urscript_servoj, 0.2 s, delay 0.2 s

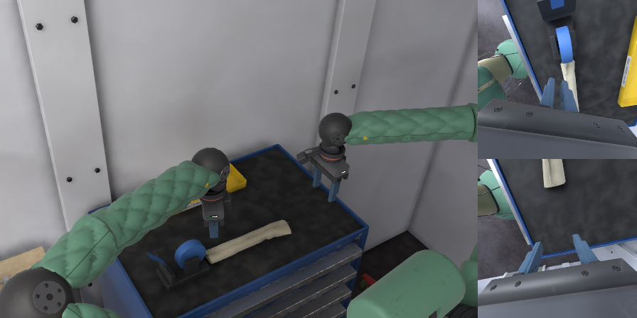R joints 144 51 -124 122 -58 84 149, 591 -235 120, 0 0 -100, 100 1 0, 60. L joints 145 42 -121 121 -51 77 130, 577 128 152, 0 -6 -100, 91 -41 3, 13. Torso joints 497. Base. Camera -259 606 1148, 66 -42 -62, -51 -86 4
servoj([2.5082, 0.8988, -2.1607, 2.1350, -1.0156, 1.4631, 2.6011]) # right
rq_move(117) # right
servoj([2.5276, 0.7308, -2.1040, 2.1134, -0.8842, 1.3470, 2.2744]) # left
rq_move(226) # left
set_torso([0.497])
set_base([0.000, 0.000, 0.0000])

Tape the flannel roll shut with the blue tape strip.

servoj([2.5075, 0.9013, -2.1630, 2.1375, -1.0195, 1.4622, 2.6016]) # right
rq_move(118) # right
servoj([2.4173, 0.8642, -1.9491, 2.0985, -0.9132, 1.4144, 1.5332]) # left
rq_move(191) # left
set_torso([0.499])
set_base([0.000, 0.000, 0.0003])
